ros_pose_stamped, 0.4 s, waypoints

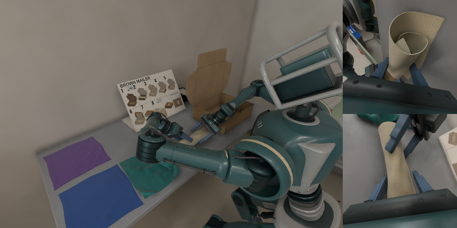R 415 43 37, 39 58 -71, 88 0 48, 67. L 425 116 41, -48 -58 -65, 80 0 -59, 54. Base. Camera -53 629 624, 65 -56 -52, -66 -75 -2
right_pose: {position: {x: 0.4155, y: 0.0429, z: 0.0371}, orientation: {x: -0.599, y: -0.705, z: -0.376, w: 0.040}}
right_gripper: {position: 0.0672}
left_pose: {position: {x: 0.4252, y: 0.1156, z: 0.0412}, orientation: {x: -0.572, y: -0.707, z: 0.416, w: 0.004}}
left_gripper: {position: 0.0542}
base: {forward: 0.0000, left: 0.0000, turn_left: 0.000}

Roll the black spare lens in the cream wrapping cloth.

right_pose: {position: {x: 0.4156, y: 0.0428, z: 0.0373}, orientation: {x: -0.600, y: -0.705, z: -0.376, w: 0.040}}
right_gripper: {position: 0.0592}
left_pose: {position: {x: 0.4251, y: 0.1157, z: 0.0417}, orientation: {x: -0.571, y: -0.707, z: 0.417, w: 0.005}}
left_gripper: {position: 0.0508}
base: {forward: -0.0001, left: 0.0000, turn_left: 0.000}
